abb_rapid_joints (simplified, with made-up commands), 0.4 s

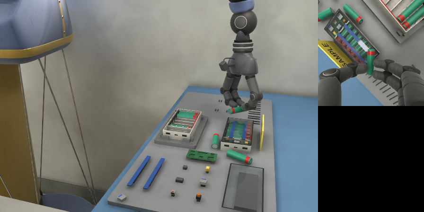R joints 103 17 -126 92 -63 7 37, 824 -88 69, 6 -10 -99, -59 80 -12, 11, tips 0 -19 159, 15 14 160, -15 14 160. Torso joints 730. Base. Camera 738 -1049 433, -17 92 -36, 98 18 0
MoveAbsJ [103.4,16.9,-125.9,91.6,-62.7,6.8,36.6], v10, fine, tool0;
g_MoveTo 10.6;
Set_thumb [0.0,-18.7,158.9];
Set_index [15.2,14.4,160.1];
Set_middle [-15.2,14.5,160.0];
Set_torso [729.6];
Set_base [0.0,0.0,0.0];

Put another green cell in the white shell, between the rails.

MoveAbsJ [105.1,21.9,-127.2,99.2,-59.4,7.5,0.9], v150, fine, tool0;
g_MoveTo 0.0;
Set_thumb [0.0,-13.5,156.3];
Set_index [15.2,10.4,158.0];
Set_middle [-15.2,10.7,158.1];
